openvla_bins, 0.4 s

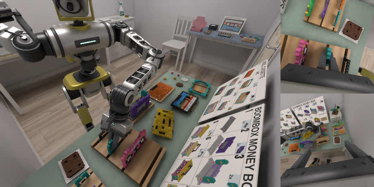R -357 -135 353, 57 80 20, -58 56 -59, 110. L -109 197 503, -24 91 34, -83 -37 42, 9. Base. Camera 1325, 3 -77 -64

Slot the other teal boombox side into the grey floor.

128 128 128 128 128 128 255 129 115 117 128 128 128 0 128 128 128
